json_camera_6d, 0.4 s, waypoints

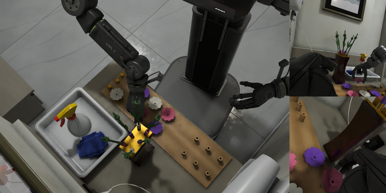R -13 58 1166, 7 38 92, -14 92 -37, 48, tips 14 10 105, 18 71 106, 3 71 106, -8 33 56, -18 33 50. L 317 -19 1055, -79 -10 60, 55 -55 62, 81, tips 13 11 103, 17 -89 104, 3 -90 106, -11 -90 102, -24 -88 86. Base. Camera 1912, -6 -38 -92
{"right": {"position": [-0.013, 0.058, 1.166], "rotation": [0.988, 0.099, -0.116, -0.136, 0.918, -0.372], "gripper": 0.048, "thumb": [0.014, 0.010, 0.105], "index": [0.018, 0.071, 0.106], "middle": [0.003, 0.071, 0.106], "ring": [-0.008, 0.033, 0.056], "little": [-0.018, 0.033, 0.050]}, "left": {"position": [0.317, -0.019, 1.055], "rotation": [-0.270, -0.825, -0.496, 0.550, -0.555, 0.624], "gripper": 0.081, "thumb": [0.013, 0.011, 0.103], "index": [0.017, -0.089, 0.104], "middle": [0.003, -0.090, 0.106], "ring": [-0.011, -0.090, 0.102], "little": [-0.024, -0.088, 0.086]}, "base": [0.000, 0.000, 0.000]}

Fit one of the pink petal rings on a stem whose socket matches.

{"right": {"position": [-0.046, -0.001, 1.022], "rotation": [0.979, 0.060, -0.193, -0.121, 0.938, -0.326], "gripper": 0.034, "thumb": [0.014, 0.014, 0.105], "index": [0.018, 0.070, 0.105], "middle": [0.003, 0.069, 0.105], "ring": [-0.008, 0.034, 0.056], "little": [-0.018, 0.033, 0.051]}, "left": {"position": [0.317, -0.019, 1.055], "rotation": [-0.270, -0.825, -0.496, 0.550, -0.555, 0.624], "gripper": 0.081, "thumb": [0.013, 0.011, 0.103], "index": [0.017, -0.089, 0.104], "middle": [0.003, -0.090, 0.106], "ring": [-0.011, -0.090, 0.103], "little": [-0.024, -0.088, 0.086]}, "base": [0.000, 0.000, 0.000]}
